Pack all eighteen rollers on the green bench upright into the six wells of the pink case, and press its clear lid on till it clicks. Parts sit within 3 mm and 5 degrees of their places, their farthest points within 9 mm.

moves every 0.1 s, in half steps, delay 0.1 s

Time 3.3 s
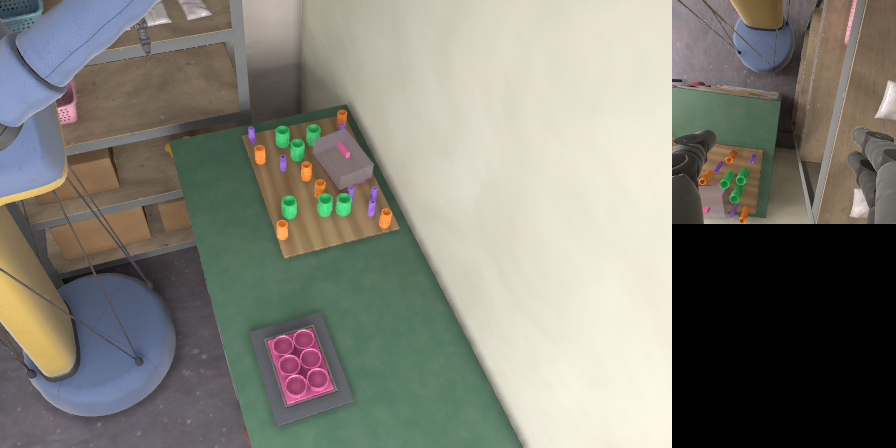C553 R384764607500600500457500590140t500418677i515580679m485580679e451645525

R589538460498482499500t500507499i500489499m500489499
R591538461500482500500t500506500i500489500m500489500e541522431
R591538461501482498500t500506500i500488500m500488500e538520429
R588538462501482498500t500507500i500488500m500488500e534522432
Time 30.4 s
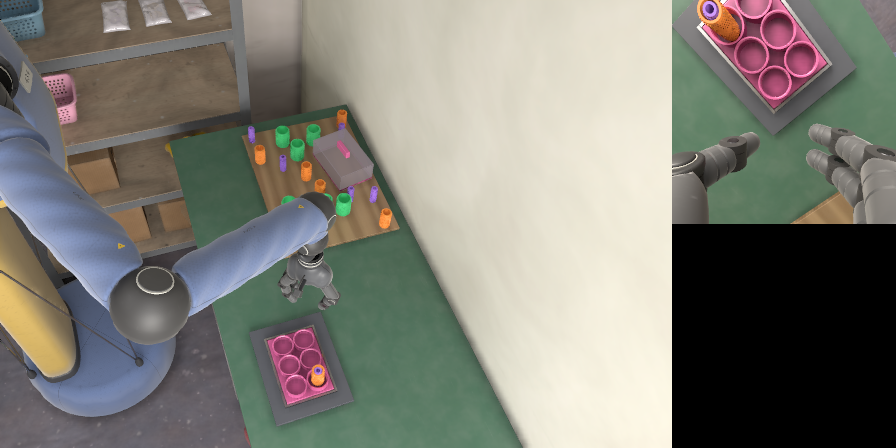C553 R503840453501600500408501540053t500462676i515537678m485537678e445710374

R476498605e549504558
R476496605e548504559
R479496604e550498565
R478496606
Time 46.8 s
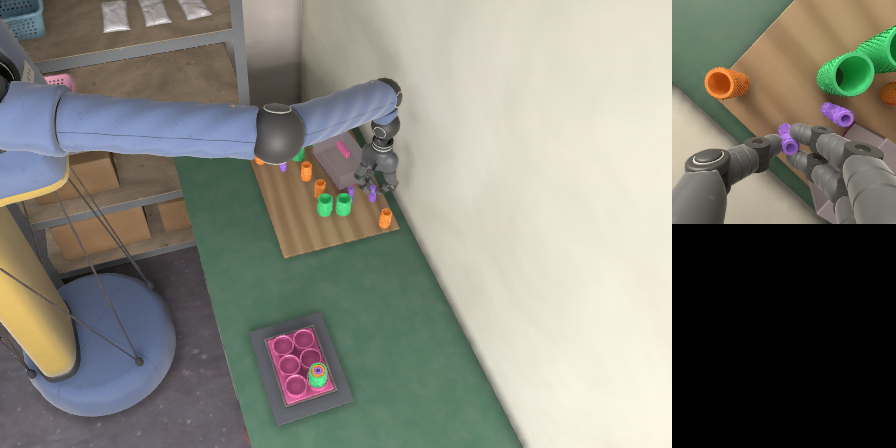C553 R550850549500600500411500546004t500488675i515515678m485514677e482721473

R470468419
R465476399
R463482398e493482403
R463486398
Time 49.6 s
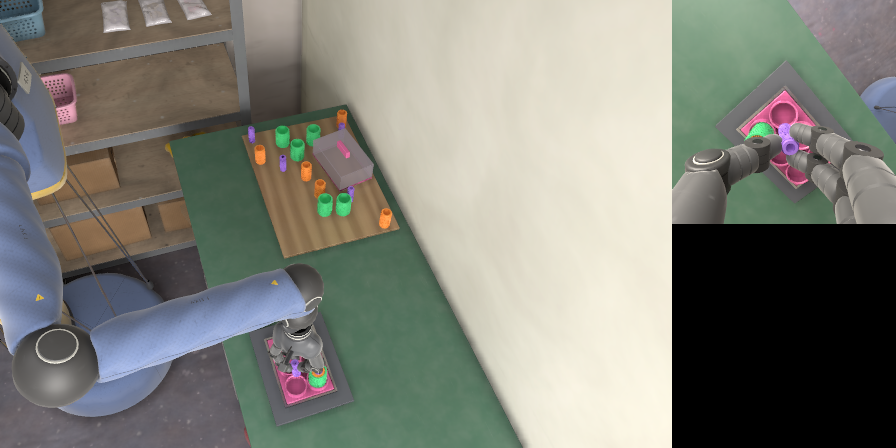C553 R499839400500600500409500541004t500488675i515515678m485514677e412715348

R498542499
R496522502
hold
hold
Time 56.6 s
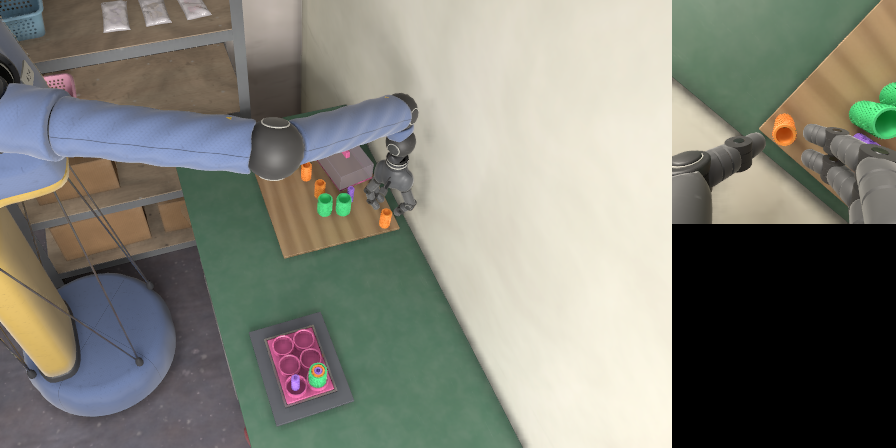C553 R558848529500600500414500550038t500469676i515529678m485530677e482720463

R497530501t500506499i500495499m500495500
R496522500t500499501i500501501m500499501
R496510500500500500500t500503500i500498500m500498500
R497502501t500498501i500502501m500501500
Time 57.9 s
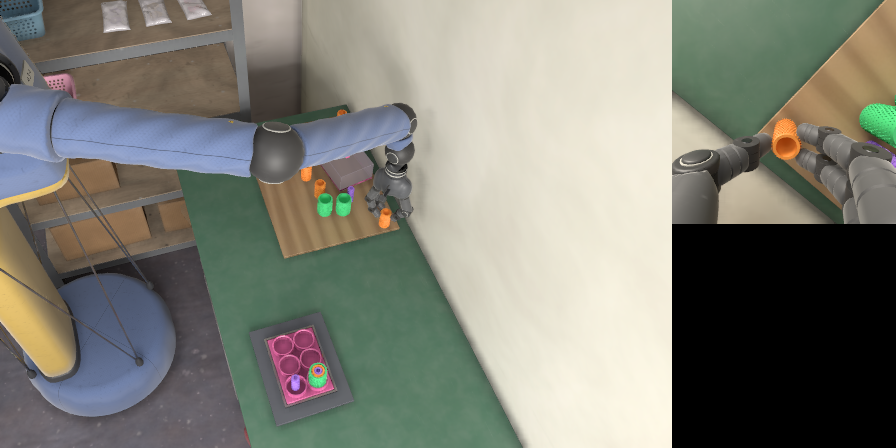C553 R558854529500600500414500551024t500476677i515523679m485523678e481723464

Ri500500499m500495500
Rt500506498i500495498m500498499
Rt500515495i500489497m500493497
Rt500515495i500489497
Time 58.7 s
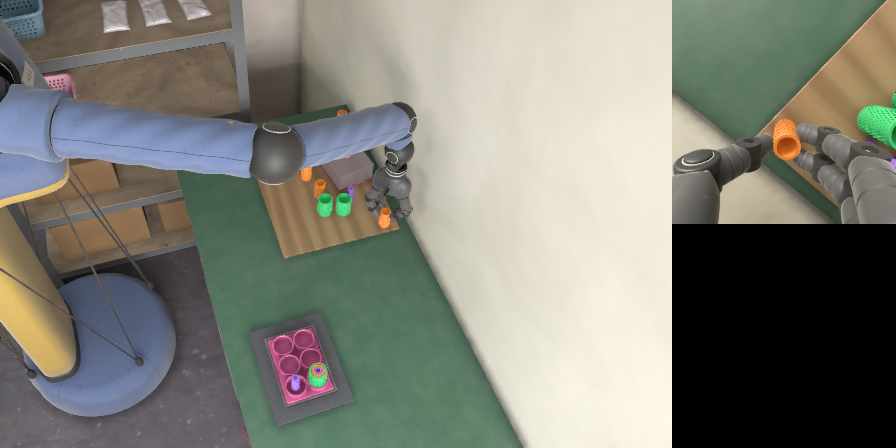C553 R557851527500600500414501551021t500478676i515522678m485521678e481721460

R463466426e491470418
R455472408502498501500t500515494i500485495m500489496
R453478404t500518493i500484494m500487495
R452482406499498502500t500520492i500482494m500486495
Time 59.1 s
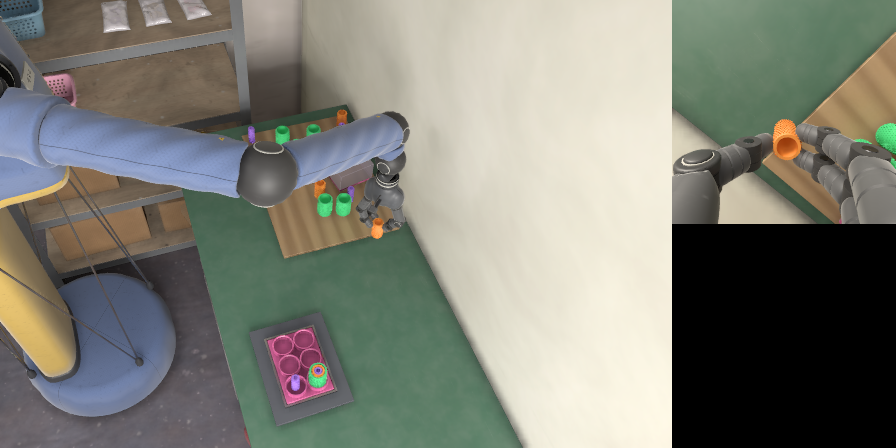C553 R549845508501600501413501550020t500478676i515522678m485521677e478714437

R452484406499496502500t500521491i500481493m500485494
R452484406
R453482404
R455482405499498502500e464488416
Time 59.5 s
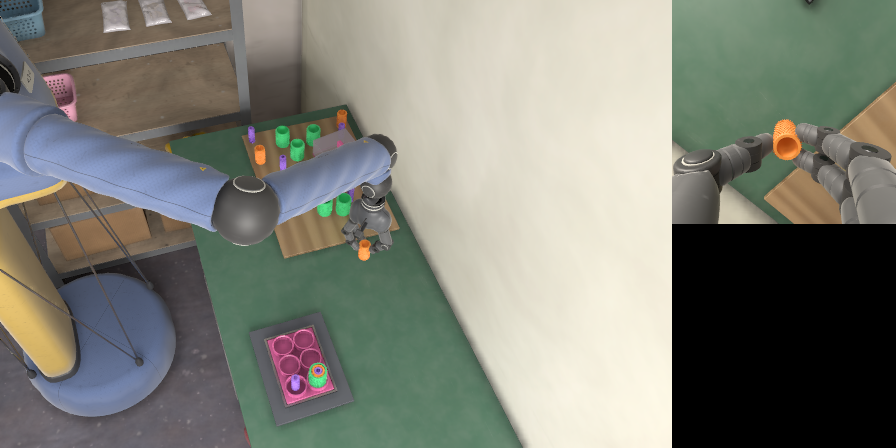C553 R539842487501600500412501548020t500478676i515521678m485520677e470711414

R453484404e461488418
R454482407499498502500e456492415
R452482406499498502500e452496417
R453482404499498502500e450496423
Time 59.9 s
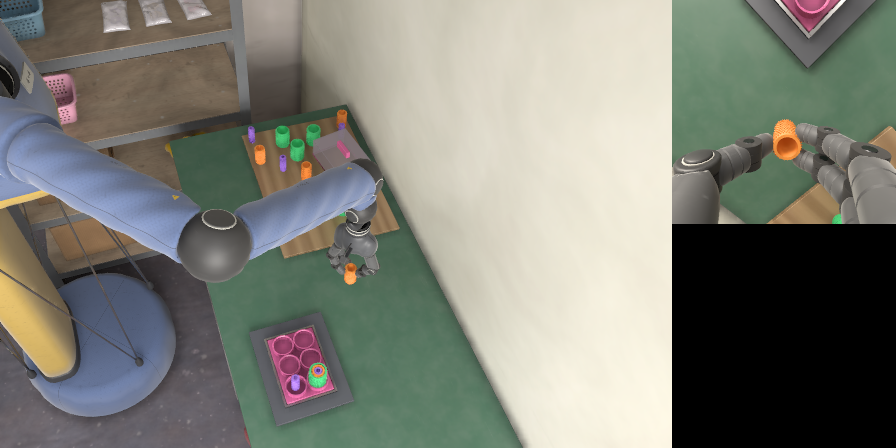C553 R529839465501600500412501547020t500478676i515521678m485520677e460708394

R453482404499498502500
R452484406500496500500
R454484407
R455482405499498502500
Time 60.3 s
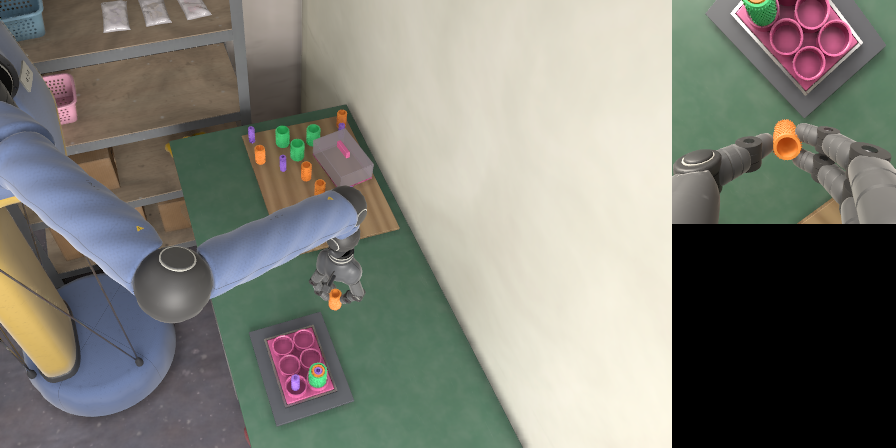C553 R519836444501600500410501545020t500478676i515521678m485520677e445708375

R455482405499498502500
R452484406
R452484406499498502500
R454482407
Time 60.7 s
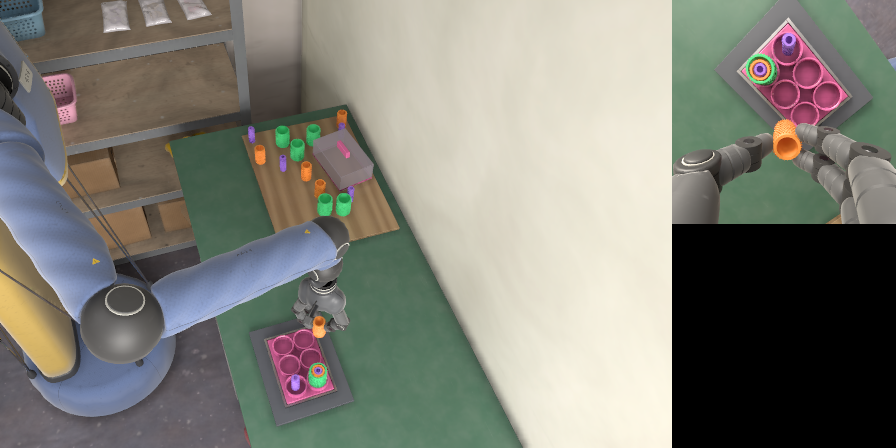C553 R509833422500600500410500543020t500478676i515521678m485520677e429710359

R455484408500498500500
R459490417500498500500
R464498432
R473508451
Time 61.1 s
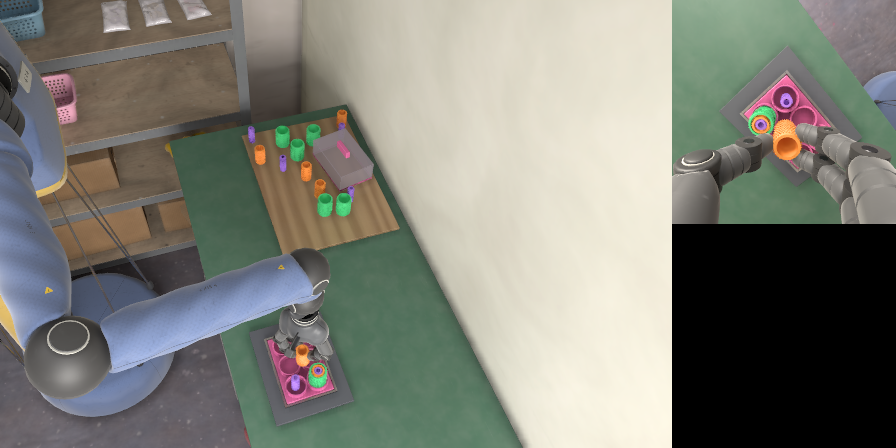C553 R501831404500600501409500542020t500478676i515521678m485520677e413713349

R482516468
R490510485
hold
R497496501
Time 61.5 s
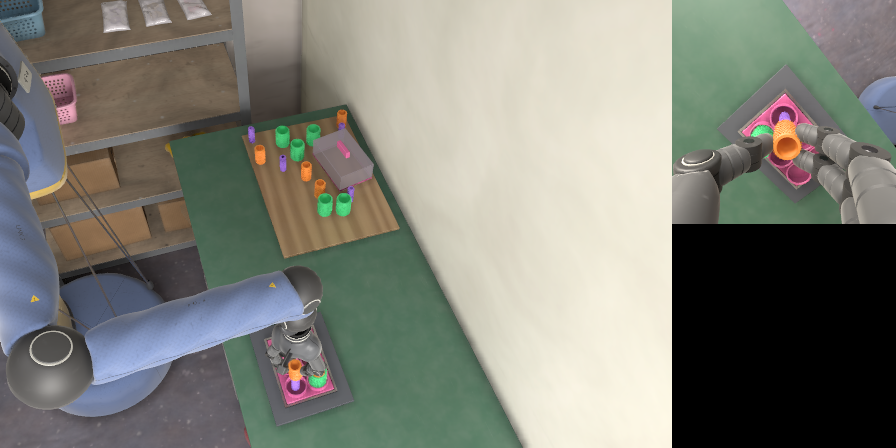C553 R499834399500600500409500542020t500478676i515521678m485520677e410714347

hold
R497498501
R499506502496500502500
R501514503494500506500
R501520503
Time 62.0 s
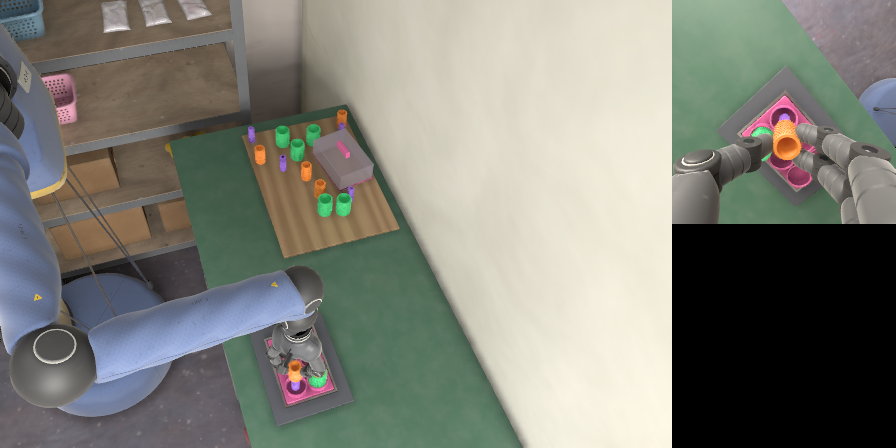C553 R499836399498600498409499542020t500478676i515521678m485520677e413714349

R498524503499500502500
R497528501
R497534501
R496538500
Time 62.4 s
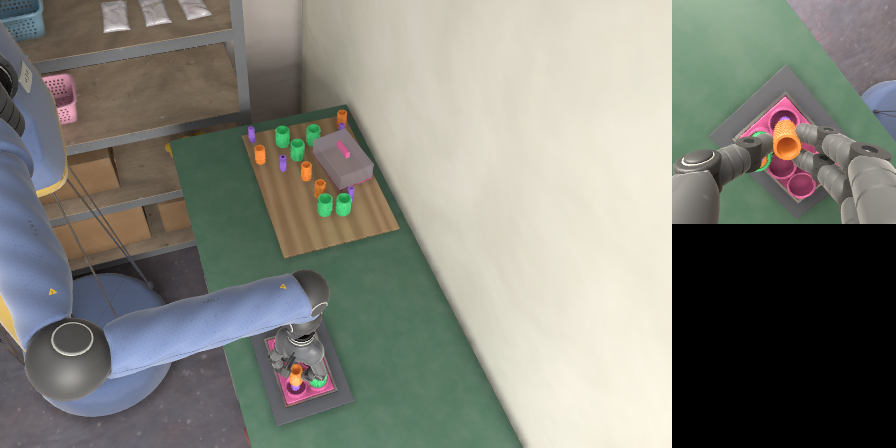C553 R499843399497600498409498542020t500478676i515521678m485520677e416714351

R496536502
R496530502
R497522501
R497514501
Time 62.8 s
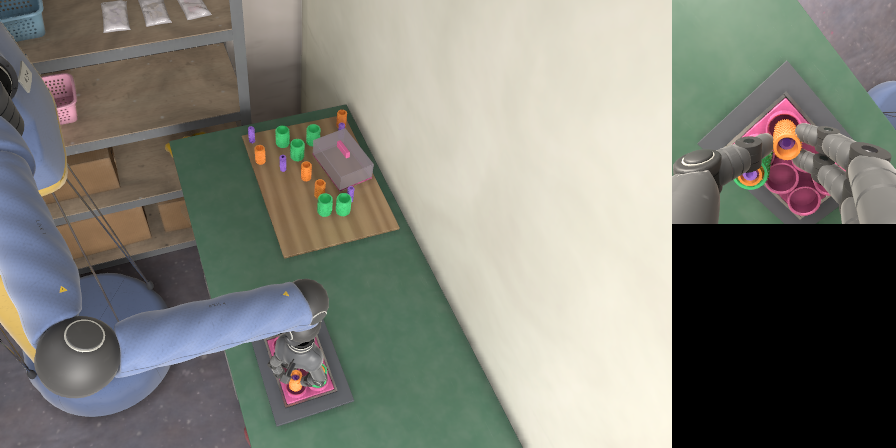C553 R499851399497600498409498542020t500478676i515521678m485520677e418715352

R497508501
hold
hold
hold
R497498501500498500500t500510497i500490497m500493498
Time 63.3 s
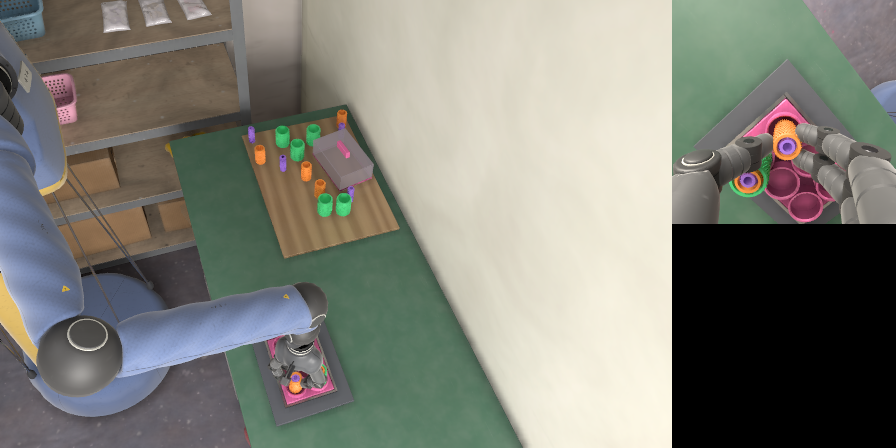C553 R499852399497600498409498542020t500479676i515521678m485520677e419716352

R497498501500496500500t500499500i500499500m500499500
R497498501500498500500t500499500i500501500m500501500
R497498501500502500500t500498500i500503500m500503500
Rt500497500i500504500m500504500
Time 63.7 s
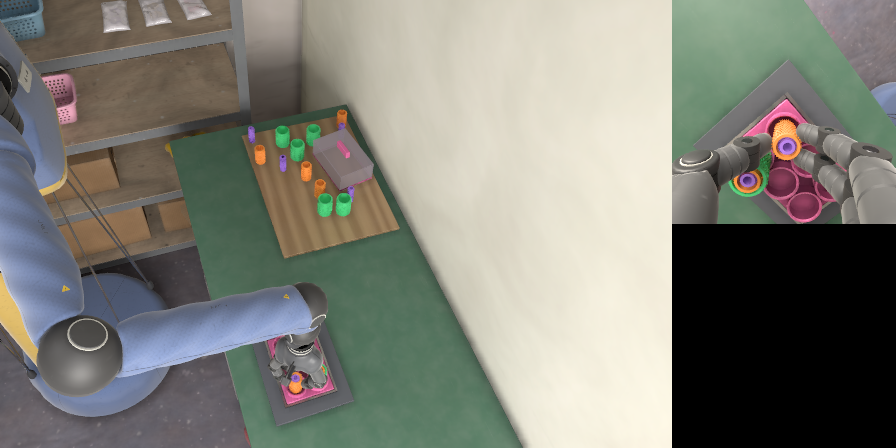C553 R499852399497600498409498541024t500476676i515523678m485522677e419716352

R496494502501498498500t500492500i500508500m500509500
R496478502501496498500t500486500i500513500m500514500
R497460505502498497500t500489500
R500446519502500497500i500506500m500506501
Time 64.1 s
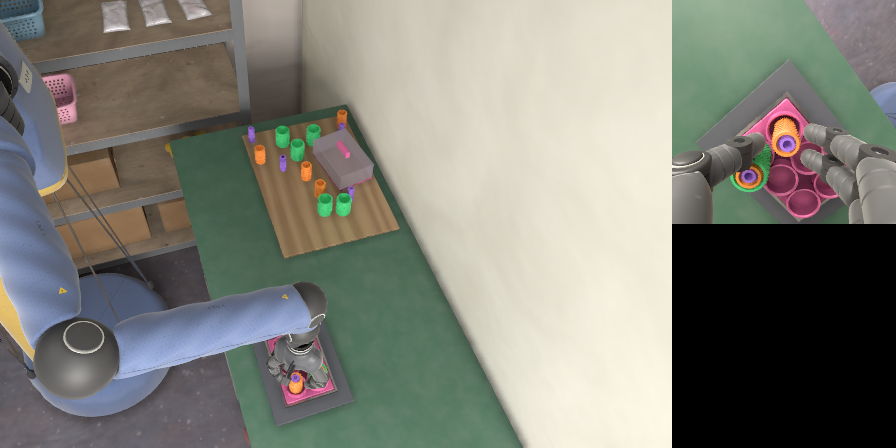C553 R499848399498600499408499540049t500464677i515535678m485535677e416715350

R504442540502500497500
R511460563501506498500m500501500
R514482581500512500500
R517492596500514500500
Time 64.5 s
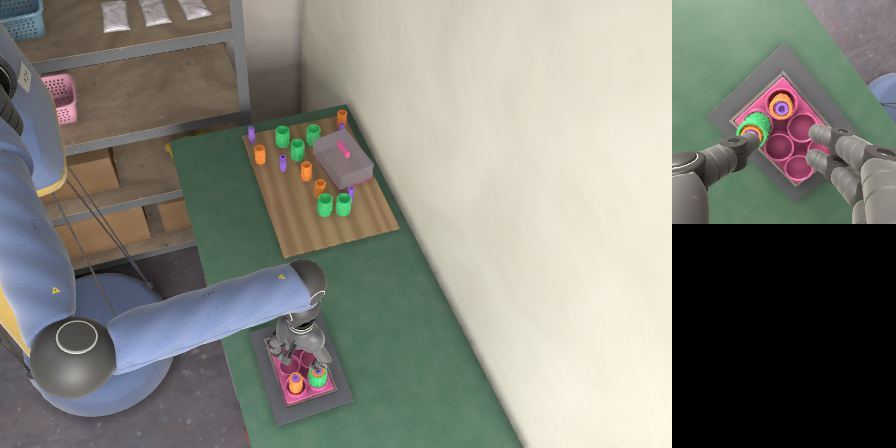C553 R502840412500600500410500544052t500462676i515537678m485537678e420714353

R517496604500516500500
R516496605500514500500
R516496605500514500500
R516496605500514500500
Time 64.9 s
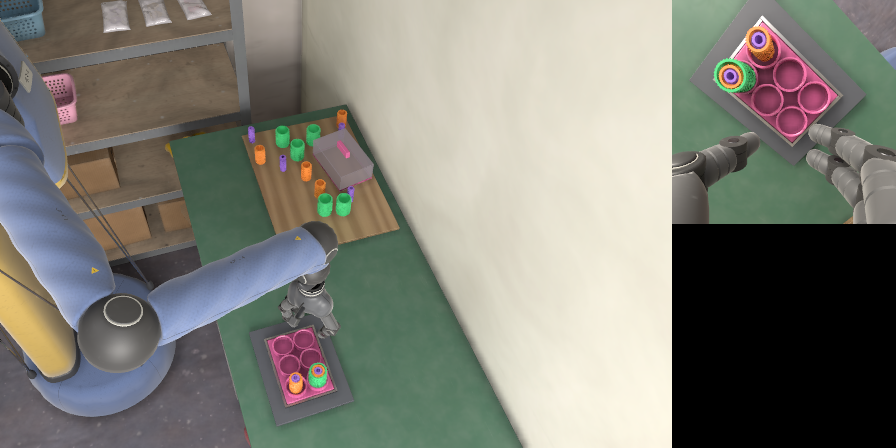C553 R506840435500600499416500554053t500462676i515537678m485537678e435714364

R516498605500514500500e570482566
R519498605502514501500e570478570
R520494606501514498500e563492570
R516496605500512500500e561502569
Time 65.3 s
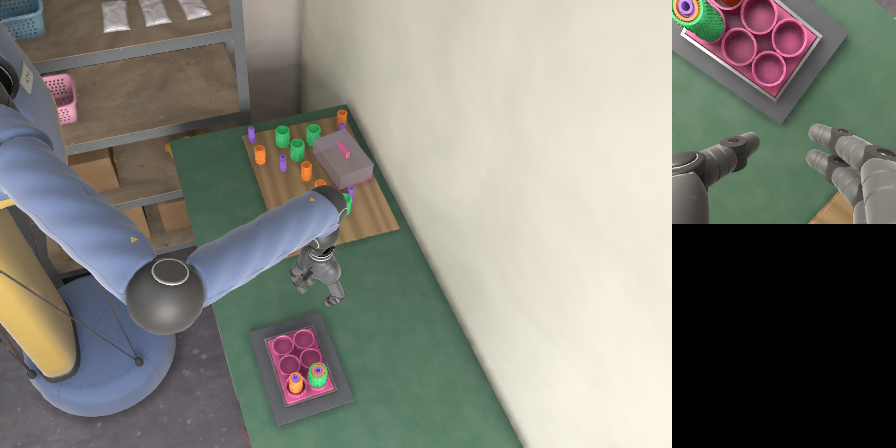C553 R511840458500600500422500563053t500462676i515537678m485537678e450711380

R515498603500512500500e558502575
R517498604501514498500
R519496605501514498500
R518496606500514500500
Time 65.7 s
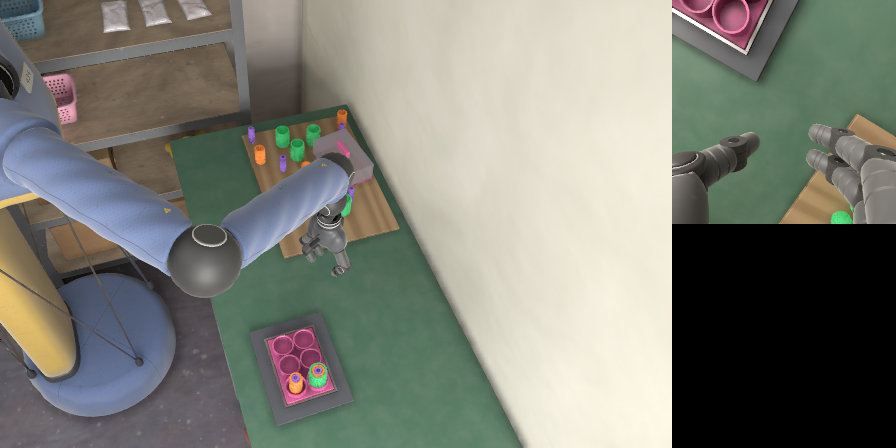C553 R515840481500600500429500571053t500462676i515537678m485537678e462712397

R516498605500514500500
R518496606501512498500e544508585
R517496604501512498500e539508587
R517496604500514500500e538510593
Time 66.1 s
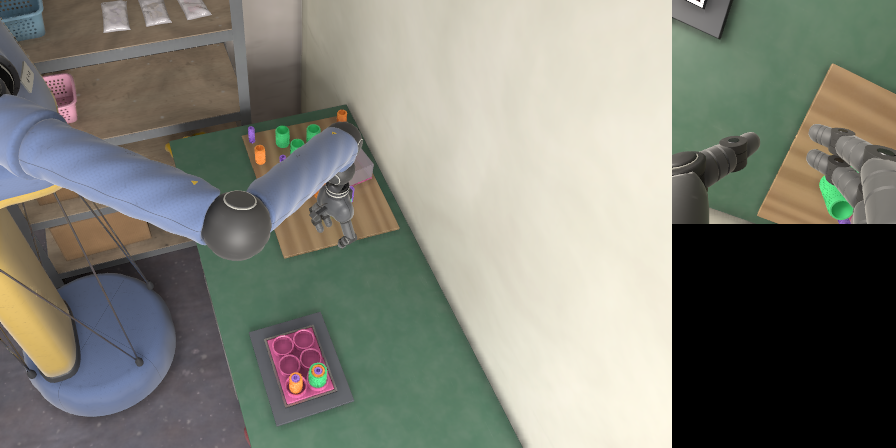C553 R520840504500600500437500578053t500462676i515537678m485537678e472713417

R517498604500514500500e534512595
R517498604501516498500e530514593
R516498601501518498500e524514592
R515502588501514498500
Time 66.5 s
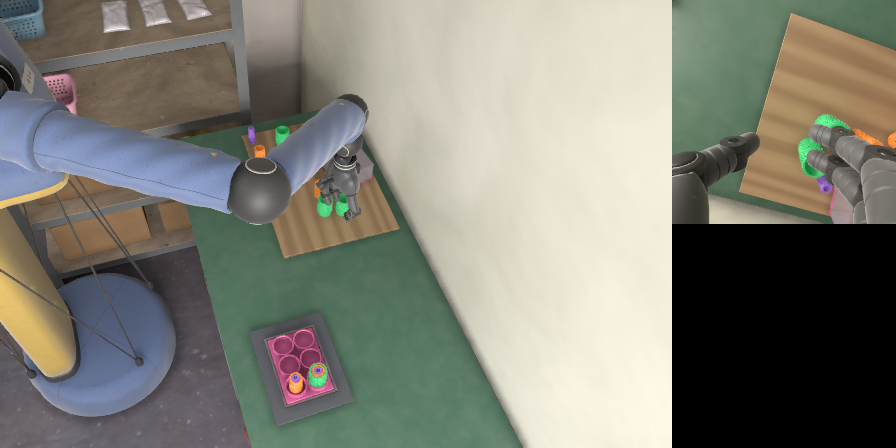C553 R524840527499600500447500585053t500462676i515537678m485537678e478715438

R509510573501508498500
R506516552501504498500
R503518534
R500512516
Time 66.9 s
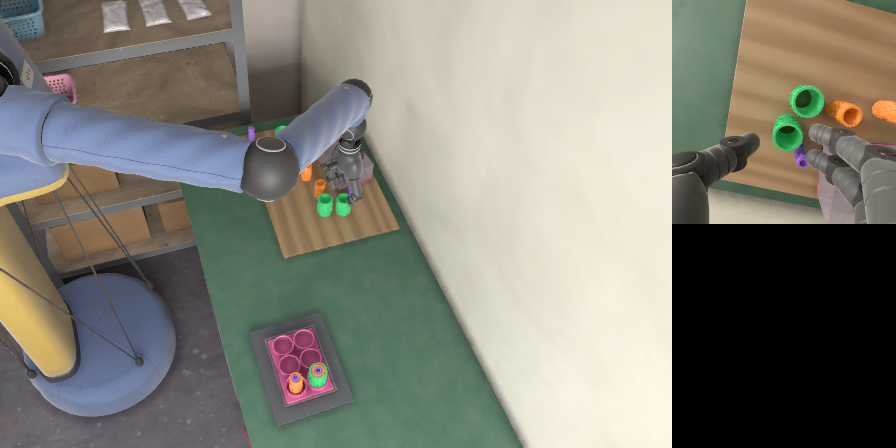C553 R526844539500600500451500587053t500462676i515537678m485537678e480719450

hold
R497496501
hold
R497500501t500502500i500498500m500498500
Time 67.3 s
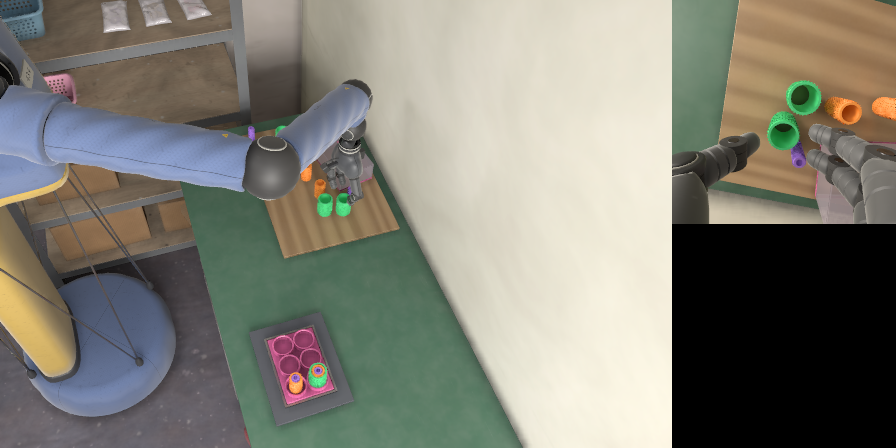C553 R527845540500600500451500587053t500462676i515537678m485537678e480719450

R499512502t500503500i500497500
R499524502t500501500i500498500
R499530502
R499530502
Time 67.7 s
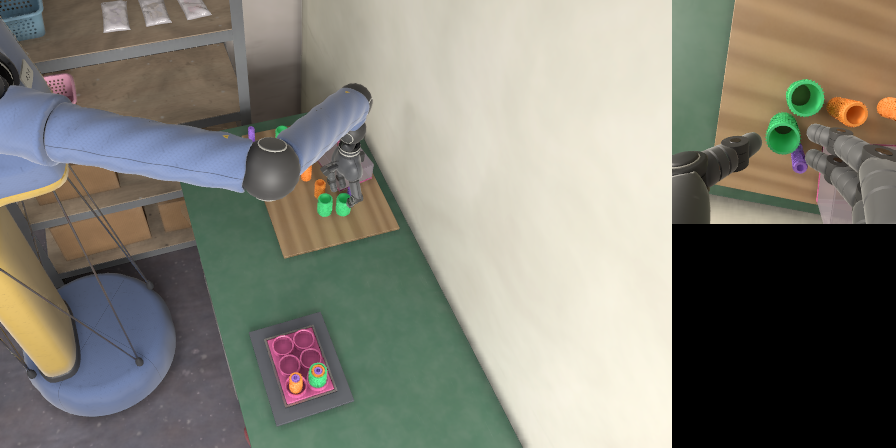C553 R527850540500600500451500587049t500464677i515535678m485535678e480722452

R497524501
R496512500
R497502501
hold
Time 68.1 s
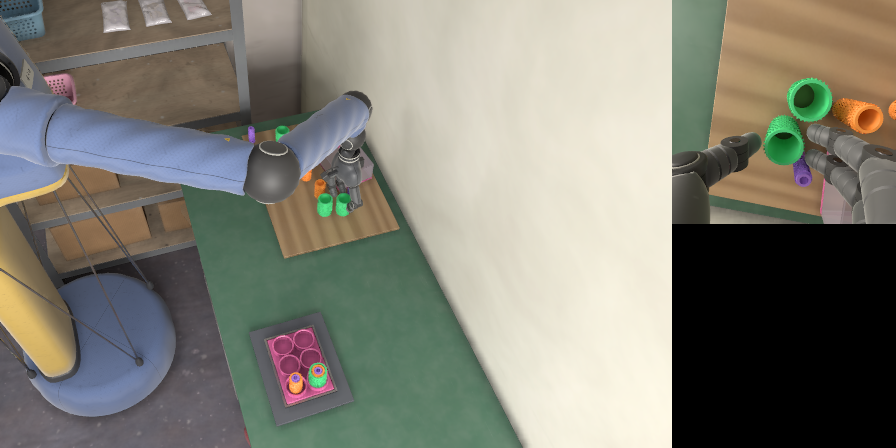C553 R527854540500600500451500587049t500463677i515535678m485535678e480725452

hold
Rt500504500i500495500m500496500
Rt500505500
Rt500505500i500495500m500496500
Rt500505500i500495500m500496500
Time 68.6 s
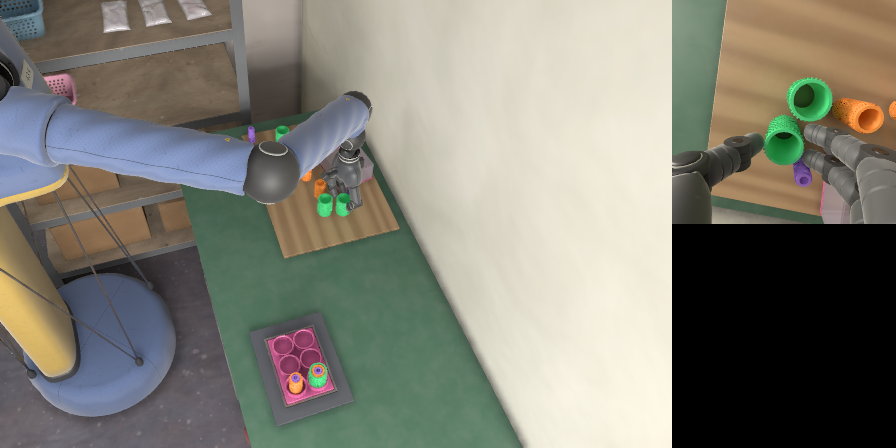C553 R527854540500600500451500587041t500468676i515530678m485532678e480725452

Rt500505500i500495500m500496500
Rt500499500i500499500m500496500
Rt500499500m500496501
Rt500505499i500496499m500499500
Rt500515496i500490497m500494498
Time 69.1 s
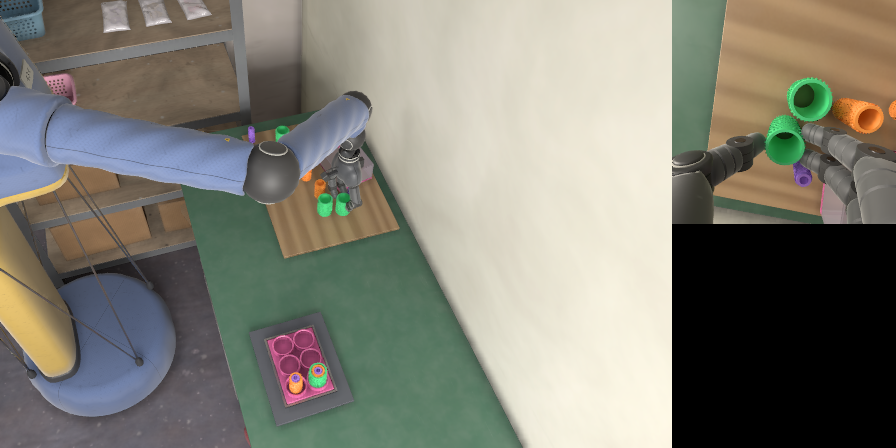C553 R527854540500600500451500587037t500468677i515528678m485528678e480725452

Rt500519494i500487496m500490496
R497494501t500516495i500486496
R497478501m500488497e502488504
R497458501
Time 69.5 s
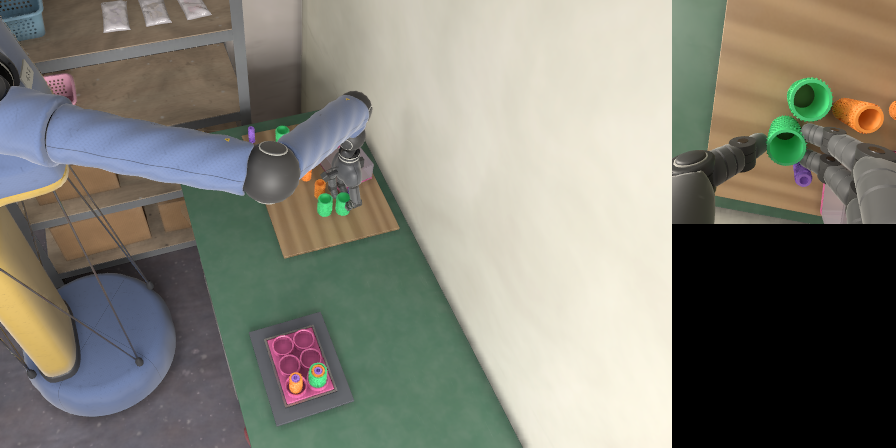C553 R527854540500600500451500587033t500472676i515528678m485528678e480723452

R496438502i500486496
R497428498
R494428487
R493434470t500518494i500484495m500487496e498448473
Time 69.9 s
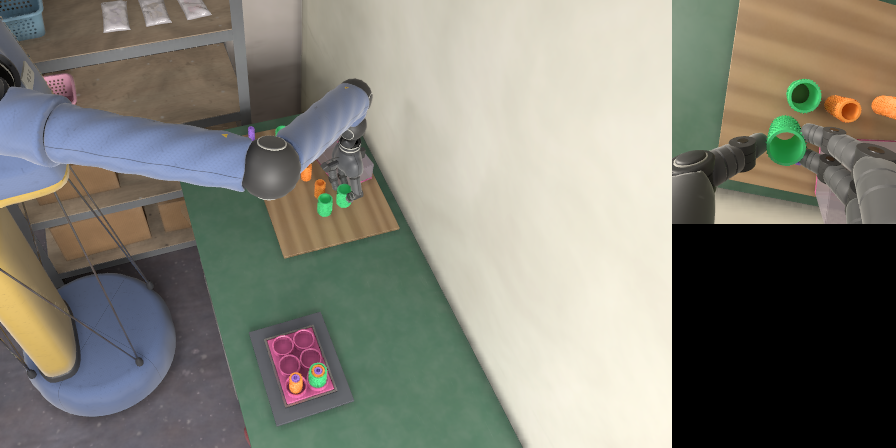C553 R527840540501600500451500587033t500472676i515528678m485528678e480716448

R486454445499494502500t500517494i500485495m500488496e493444458
R482474421500488500500e485464435
R476490404500486500500i500485496e479484415
R478490398500486500500t500515495i500486496m500489497
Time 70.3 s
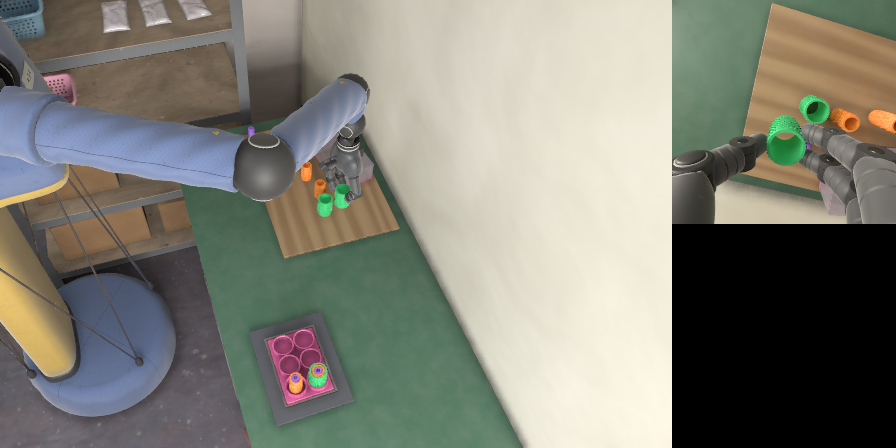C553 R524832525501600500446500584033t500472676i515527678m485527678e477706432

R476496397499486502500
R478494398499486502500
R478494398499486502500
R476494397499486502500e462494416
